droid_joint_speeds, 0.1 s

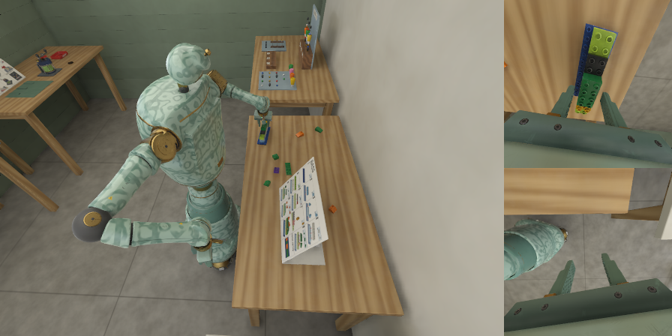R joints 37 95 -62 126 -126 74 166, 283 -432 178, 0 -1 -100, 48 -88 1, 50. L joints -37 50 22 119 70 -105 -39, 219 515 96, -2 25 -97, -99 -13 -1, 49. Torso joints 392. Base. Camera 582 -706 1087, -24 62 -74, 95 32 -3

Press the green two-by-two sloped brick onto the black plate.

[0.00, -0.02, 0.00, -0.02, -0.01, 0.01, -0.01, 0.55, 0.07, 0.20, 0.04, 0.24, 0.43, -0.38, 0.15, 0.56, 0.002, 0.000, 0.000, 0.00]
